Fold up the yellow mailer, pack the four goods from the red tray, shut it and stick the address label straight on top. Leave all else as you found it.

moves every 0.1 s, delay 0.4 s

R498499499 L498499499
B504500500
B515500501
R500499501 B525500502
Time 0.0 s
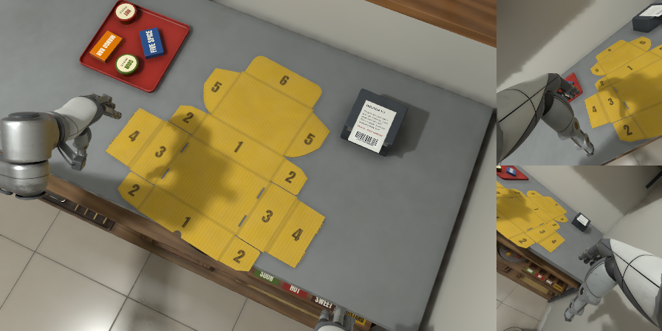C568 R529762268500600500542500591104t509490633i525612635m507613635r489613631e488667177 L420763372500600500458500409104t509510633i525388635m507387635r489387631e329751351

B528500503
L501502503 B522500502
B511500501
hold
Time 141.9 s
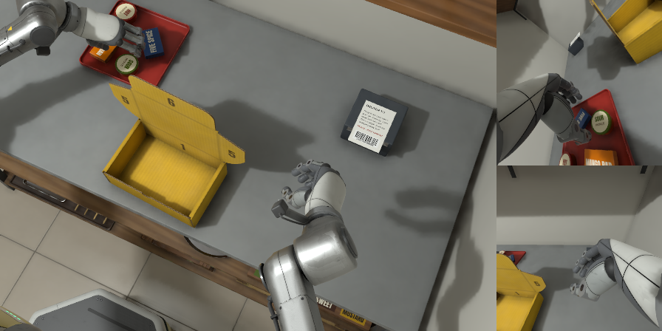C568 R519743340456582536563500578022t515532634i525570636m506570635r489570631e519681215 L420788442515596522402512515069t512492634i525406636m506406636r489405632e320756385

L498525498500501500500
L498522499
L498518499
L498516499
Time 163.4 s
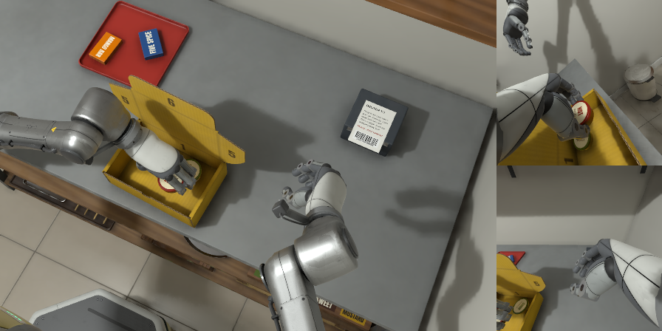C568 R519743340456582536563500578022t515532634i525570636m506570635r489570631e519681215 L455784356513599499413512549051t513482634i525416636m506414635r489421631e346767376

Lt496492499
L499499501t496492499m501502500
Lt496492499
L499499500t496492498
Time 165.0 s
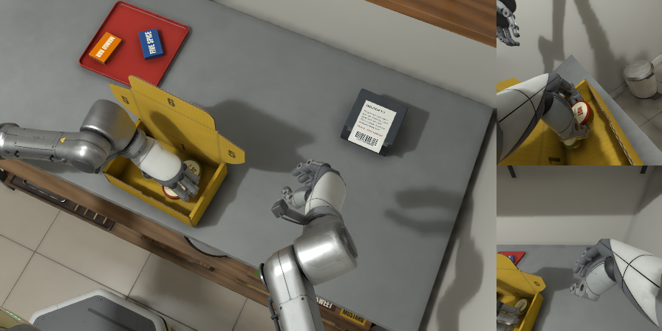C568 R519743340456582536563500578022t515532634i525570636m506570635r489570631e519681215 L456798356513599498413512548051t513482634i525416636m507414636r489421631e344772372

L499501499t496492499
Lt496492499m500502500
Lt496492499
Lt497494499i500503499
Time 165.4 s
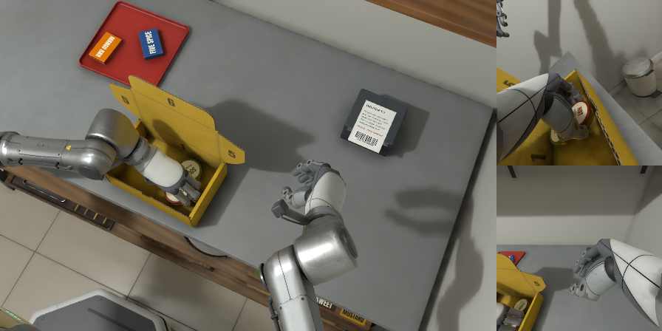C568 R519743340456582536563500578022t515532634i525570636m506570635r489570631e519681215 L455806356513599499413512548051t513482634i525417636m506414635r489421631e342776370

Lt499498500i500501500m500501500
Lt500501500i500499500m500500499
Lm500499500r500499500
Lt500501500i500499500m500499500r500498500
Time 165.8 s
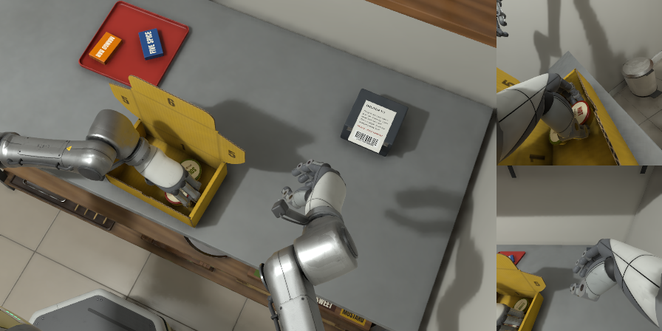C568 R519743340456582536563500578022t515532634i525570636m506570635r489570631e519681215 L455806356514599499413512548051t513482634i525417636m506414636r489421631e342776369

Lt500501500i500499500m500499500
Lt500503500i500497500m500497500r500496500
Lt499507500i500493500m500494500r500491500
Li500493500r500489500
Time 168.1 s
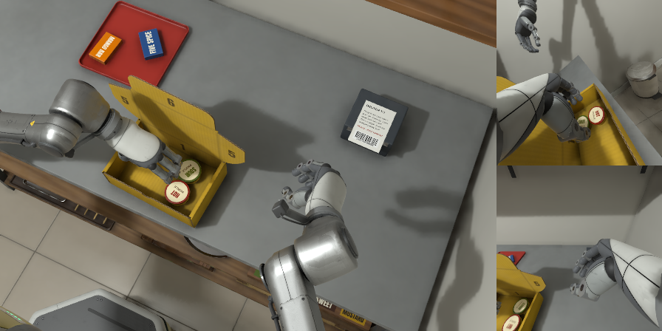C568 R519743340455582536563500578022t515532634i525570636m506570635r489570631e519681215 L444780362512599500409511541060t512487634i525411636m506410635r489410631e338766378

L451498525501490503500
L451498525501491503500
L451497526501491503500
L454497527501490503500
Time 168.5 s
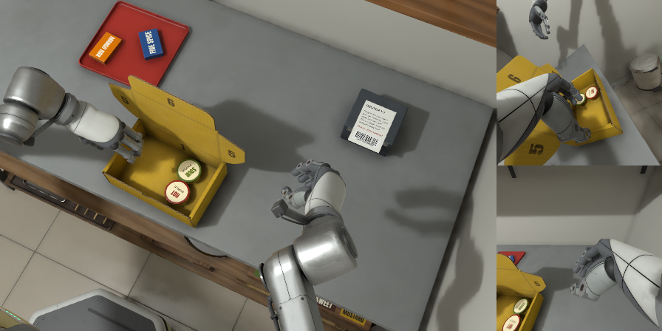C568 R519743340456582536563500578022t515532634i525570636m506570635r489570631e519681215 L423778372509600504404508528061t512488634i525411636m506410635r489410631e318766378

L466500535502489503500e474491495
L481502543502490503500e490494499
L502504547503491502500i500499500
L519506546504493501500
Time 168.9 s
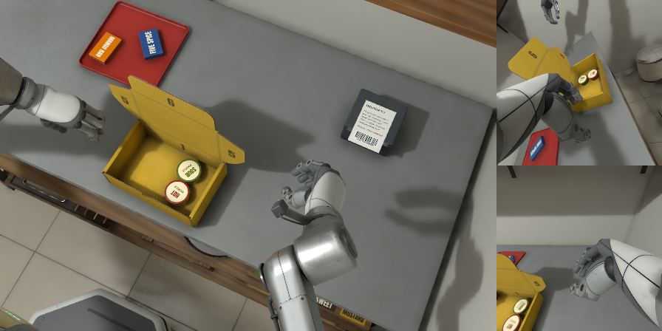C568 R519743340455582536563500578022t515532634i525570636m506570635r489570631e519681215 L402777383505600506401504514061t512488634i525411636m506410635r489410631e297762376

L528507544504494500500
L530507543504494500500
L530507543505494500500
L530506542505495499500
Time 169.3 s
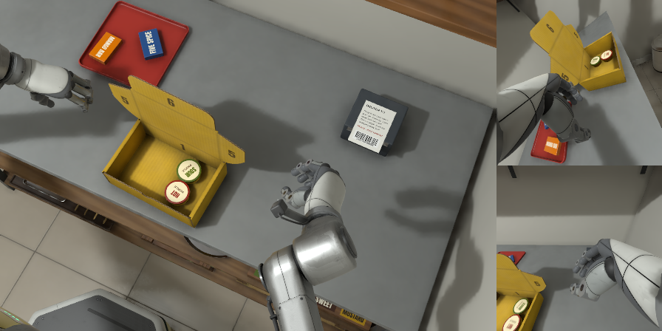C568 R519743340456582536563500578022t515532634i525570636m506570635r489570631e519681215 L397779402501600510400501499061t512488634i525411636m506410635r489410631e291758375

L530506542505495499500
L531507543505494499500
L531507543505494500500
L531506543505494500500
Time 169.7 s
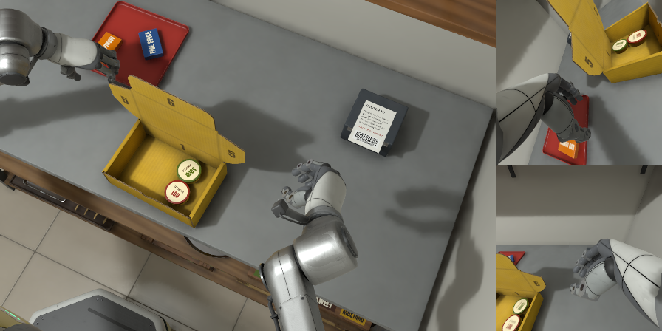C568 R519743340456582536563500578022t515532634i525570636m506570635r489570631e519681215 L409782422499599514400500491061t512488634i525410636m506410635r489410631e306758381

L531506542505495499500
L529506540504495499500
L524505534504496499500
L518503524504497499500
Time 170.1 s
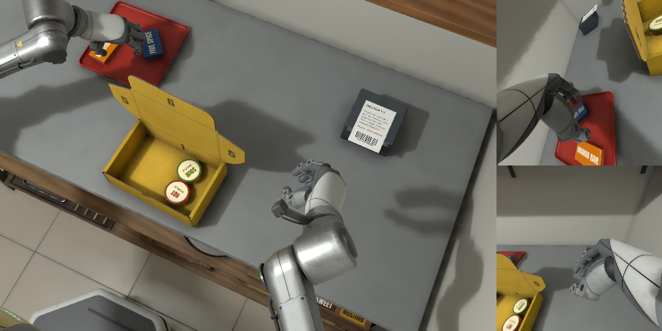C568 R519743340456582536563500578022t515532634i525570636m506570635r489570631e519681215 L422785441497598519402500482061t512488634i525410636m506410635r489410631e323755385

L509501512
L502500503502499500500
L500499499
hold
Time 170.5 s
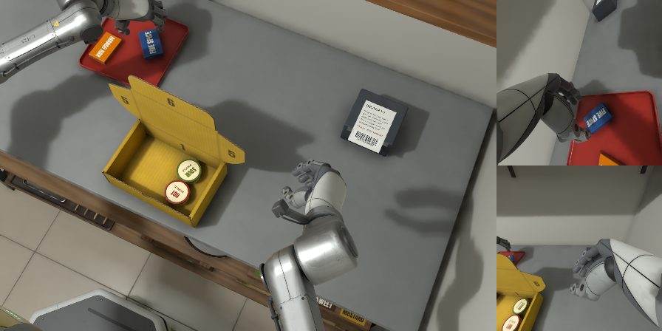C568 R519743340456582536563500578022t515532634i525570636m506570635r489570631e519681215 L433788458496597522403502476061t512488634i525410636m506410635r489410631e342749387

hold
hold
hold
L499499499
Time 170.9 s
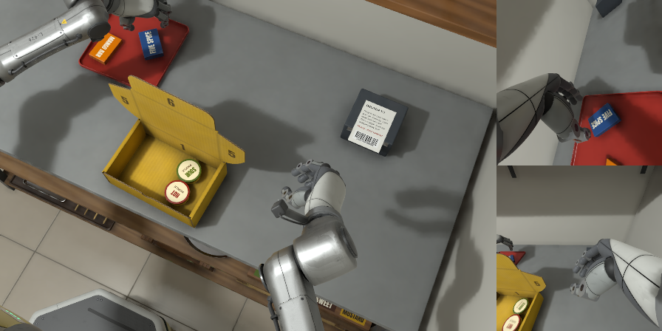C568 R519743340456582536563500578022t515532634i525570636m506570635r489570631e519681215 L435788460496597524403502474061t512488634i525410636m506410635r489410631e346748387

hold
L499499499
hold
L499499499
L499503499
L498511498
L497520497
L497526497500499500500
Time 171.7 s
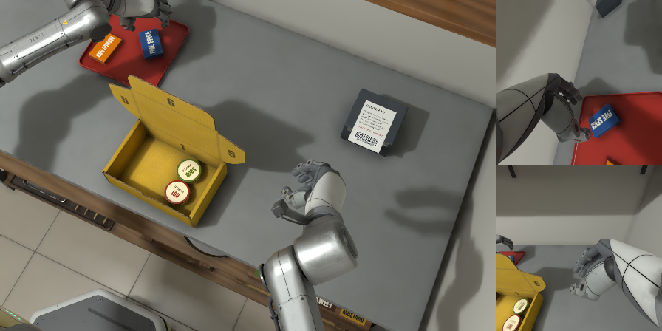C568 R519743340456582536563500578022t515532634i525570636m506570635r489570631e519681215 L435789460496597524403502474061t512488634i525410636m506410635r489410631e346748387

L497527497
L498522498
L499517498
L499513499
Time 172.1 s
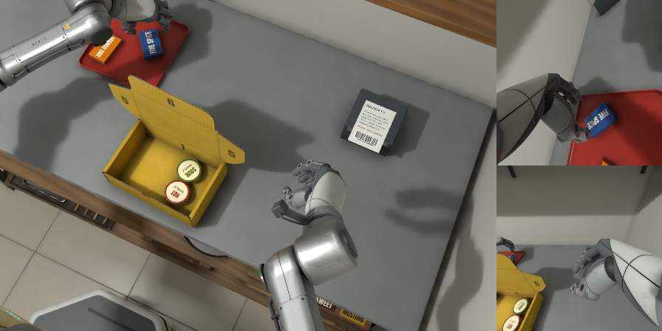C568 R519743340456582536563500578022t515532634i525570636m506570635r489570631e519681215 L435793459496597524403502474061t512488634i525410636m506410635r489410631e346750386

L498509499
L498504499
L499500499
hold
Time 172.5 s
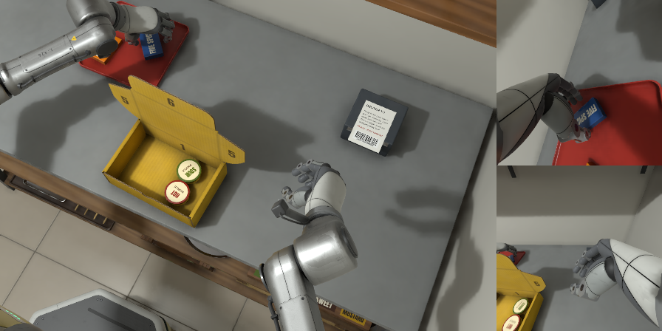C568 R519743340456582536563500578022t515532634i525570636m506570635r489570631e519681215 L435804459495597524404502473061t512488634i525410636m506410635r489410631e347754383

hold
hold
hold
L498498499
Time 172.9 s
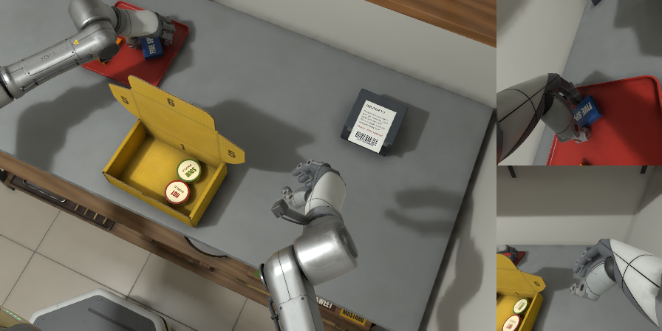C568 R519743340456582536563500578022t515532634i525570636m506570635r489570631e519681215 L435807459495597524404502473061t512488634i525410636m506410635r489410631e348755383

L497498499
hold
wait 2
Lt501497500i500503500m500504500r500504500
Lt501495500i500505500m500505500r500505500
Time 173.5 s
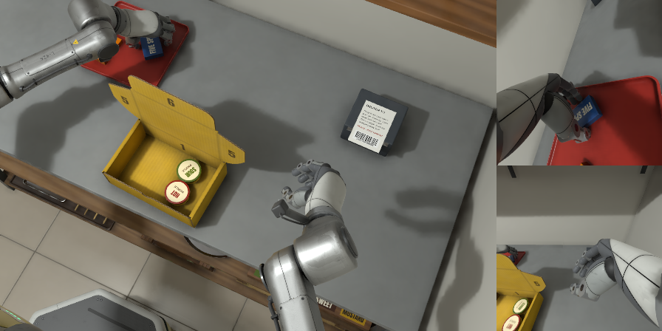C568 R519743340456582536563500578022t515532634i525570636m506570635r489570631e519681215 L434806459495597524404502473061t512488634i525410636m506410635r489410631e347755383

Lm500505500r500505500
Lt501496500i500505500m500505500r500505500
Lt501496500i500505500m500505500r500505500
Li500506500m500505500r500505500
Lt500501500i500506500m500501500r500505500
Lt500498500i500501500r500505500
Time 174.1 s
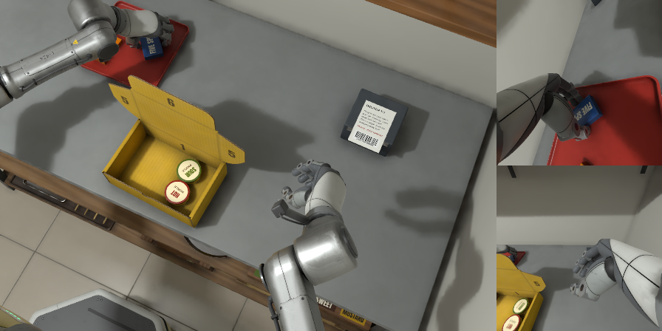C568 R519743340456582536563500578022t515532634i525570636m506570635r489570631e519681215 L434806459495597524404502473052t513483634i525415636m506415636r489415631e347755383

Lt501492499i500502499m500501499
Lt501488499i500503499m500503499
Lt501490499
Lt500491499i500506499m500504499r500502500
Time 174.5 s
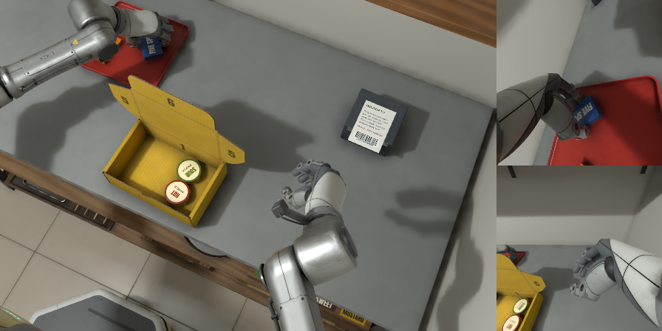C568 R519743340456582536563500578022t515532634i525570636m506570635r489570631e519681215 L434806459495597524404502473048t513484634i525420636m506419636r489421631e347755383

Lt500492499m500505499
Lt500492499
Lt500491499r500501500
L499492499
L499480499
L497466497
L492456491500501500500
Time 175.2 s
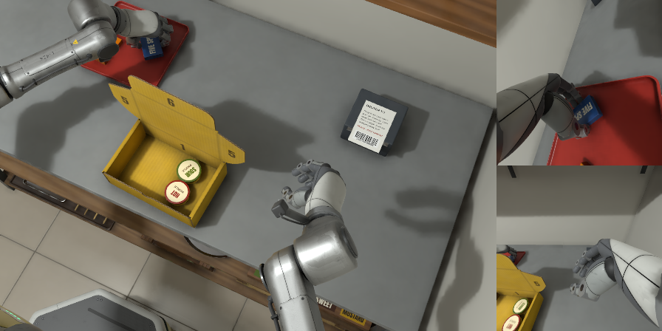C568 R519743340456582536563500578022t515532634i525570636m506570635r489570631e519681215 L434806459495597524404502473045t513481634i525420635m507419635r489424631e347755383

L485459480498503500500
L475473467497505500500
L469486458496506500500
L466491454496507500500
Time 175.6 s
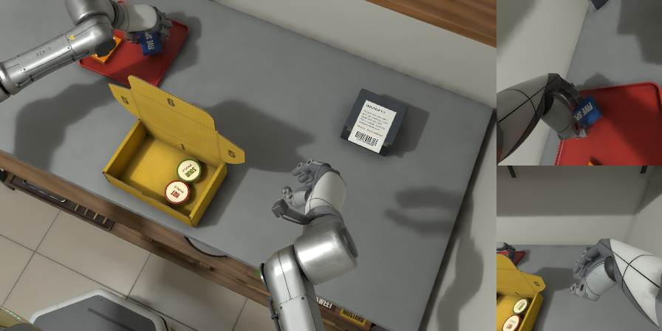C568 R519743340455582536563500578022t515532634i525570636m506570635r489570631e519681215 L434799458496597524404502473045t513481634i525420635m507419635r489424631e345753384

L467492454496507501500
L467492454495507501500
L467492454495507501500
L467492454495507500500
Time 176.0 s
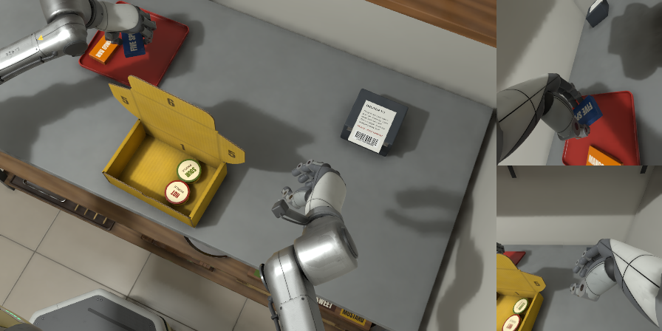C568 R519743340455582536563500578022t515532634i525570636m506570635r489570631e519681215 L426786446497598522402502479045t513481634i525420635m507419635r489424631e330755385

L467492454495507500500
L466493454495507501500
L468492453495507501500
L470492452495507501500
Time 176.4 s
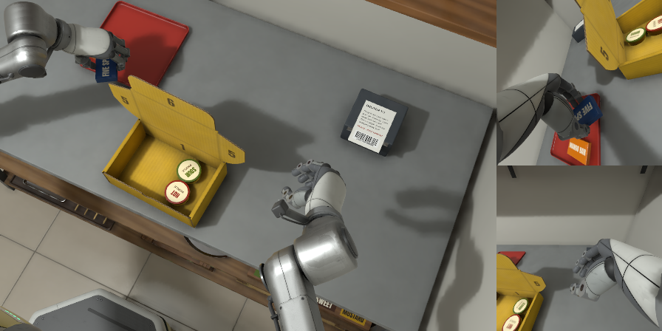C568 R519743340455582536563500578022t515532634i525570636m506570635r489570631e519681215 L412782426499598518401501490045t513481634i525420635m507419635r489424631e312759382

L482495453496509500500
L503499453499513499500
L524502459501515499500
L540506469502514499500
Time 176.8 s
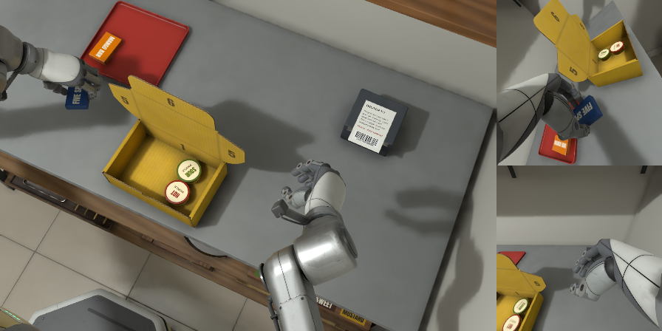C568 R519743340455582536563500578022t515532634i525570636m506570635r489570631e519681215 L399779405500599513400500500045t513481634i525420635m507419635r489424631e296759377

L549507477504513498500i499505500m500503500r500502500
L551507479504512498500
L549507479504513498500
L549507479505513497500
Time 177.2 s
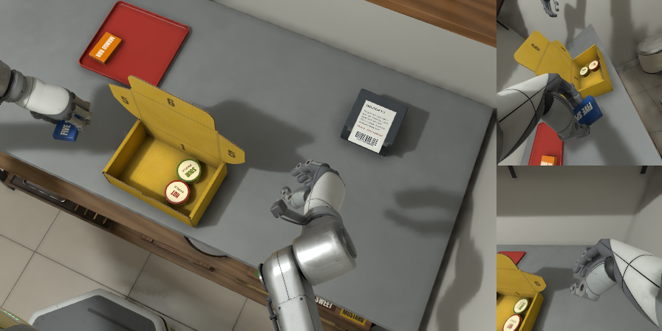C568 R519743340456582536563500578022t515532634i525570636m506570635r489570631e519681215 L400778386503599512401501517045t513481634i525420635m507419635r489424631e294761375

L544506482505511497500
L535505485503509497500
L522503491502506498500
L508500496
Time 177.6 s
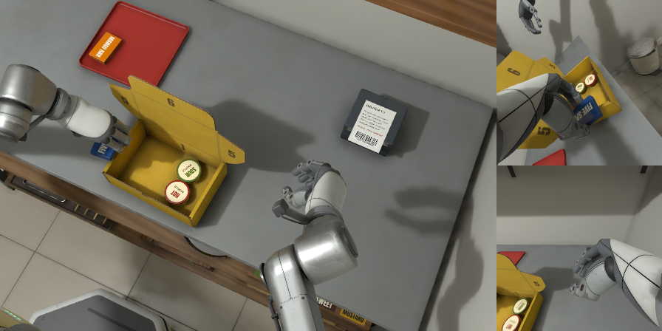C568 R519743340456582536563500578022t515532634i525570636m506570635r489570631e519681215 L422782377508598516407501536046t513481634i525420636m507419636r489424632e315764379

L500499499
hold
hold
L499509499
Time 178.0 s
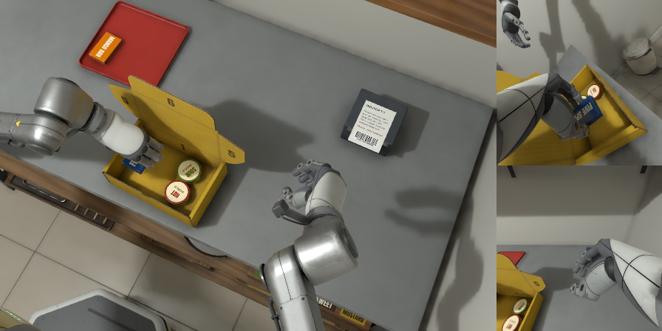C568 R519743340456582536563500578022t515532634i525570636m506570635r489570631e519681215 L438784372513597520412501548046t513481634i525420636m507419636r489424632e329765379

L499520499
L498530499
L498534500e495519486
L498533499
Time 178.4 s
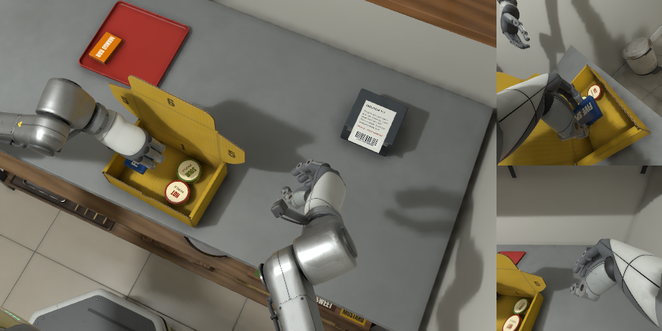C568 R519743340456582536563500578022t515532634i525570636m506570635r489570631e519681215 L438784372513597520413502548046t513481634i525420636m507419636r489424632e329765379

L498527499
L499519500
L499514500
L498506499
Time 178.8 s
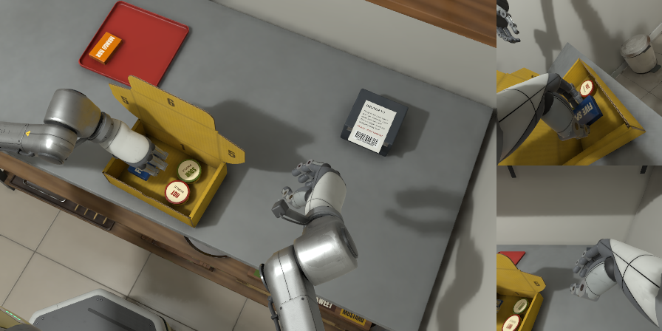C568 R519743340456582536563500578022t515532634i525570636m506570635r489570631e519681215 L438796372513597520413502548046t513481634i525420636m507419636r489424632e327771375

L498501499
hold
hold
Lt501495500i500502500m500502500
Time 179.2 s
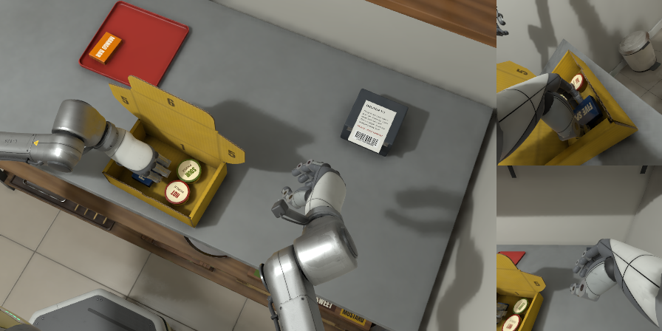C568 R519743340456582536563500578022t515532634i525570636m506570635r489570631e519681215 L438806372513597520413502548046t513481634i525420636m507419636r489424632e326775371

Lt500499500i500501500m500501500r500499500
Lt500501500i500499500m500499500
hold
Lt500501500i500499500m500498500r500498500
Li500498500r500498500
Lt499505500i500495500m500495500r500495500
Li500493500m500494500r500491500
Lt500503499m500495499r500490500
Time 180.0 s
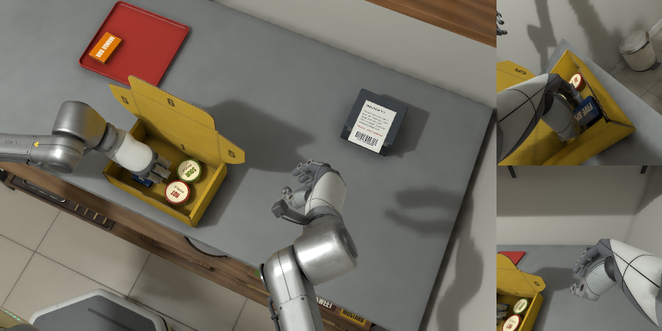C568 R519743340456582536563500578022t515532634i525570636m506570635r489570631e519681215 L438806371513597520413502548049t513483634i525418636m507418636r489423632e326775371

Li500498499
Lt500499500
hold
hold
hold
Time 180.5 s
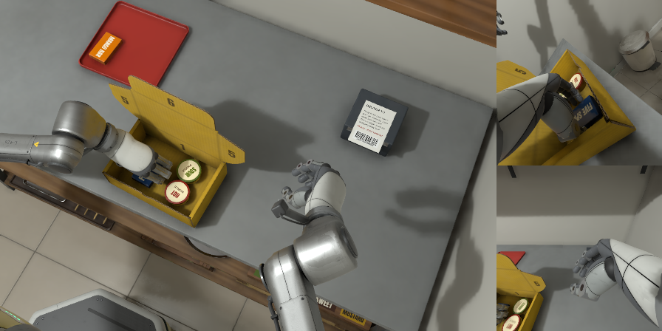C568 R519743340456582536563500578022t515532634i525570636m506570635r489570631e519681215 L438806371513597520413502548059t512488634i525412636m507412636r489415632e326775371

L499488500t499503499i500496500m500497500r500496500
L499474500t499507499i500493500m500493500r500493500
L499460499t498510499i500490500m500490500r500490500
L498453500500499500500t498511500i500489500m500489500r500489499
L493453502499496500500t498510500i500490500m500491500r500490499
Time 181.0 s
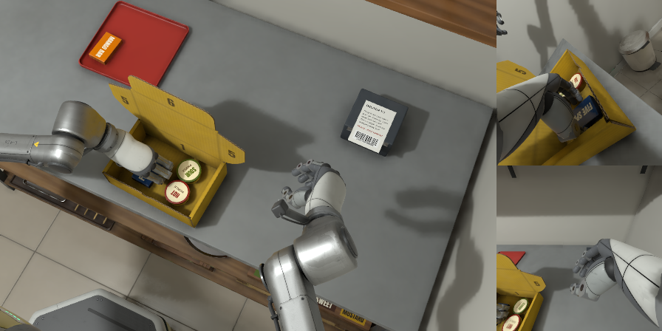C568 R519743340456582536563500578022t515532634i525570636m506570635r489570631e519681215 L438806371513597520413502548059t512487634i525412635m507411635r489411632e326775371

L487461504498492500500
L480475507497487501500r500497500
L476489509497484501500
L474496509497483500500e482509493
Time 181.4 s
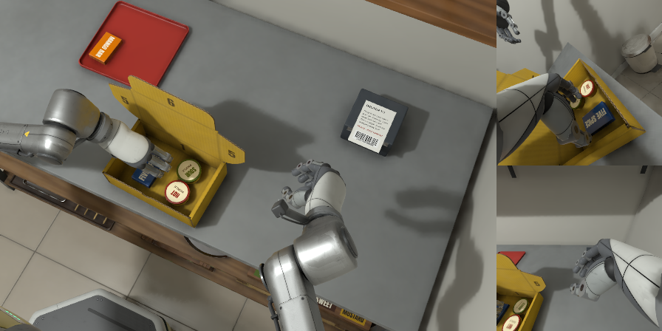C568 R519743340456582536563500578022t515532634i525570636m506570635r489570631e519681215 L438791372513597521412502548079t511496633i525401635m507401635r489401632e328769377

L474497509497483500500e482509492
L474497509497483501500e483507494
L474497509497483501500
L474496510496483501500
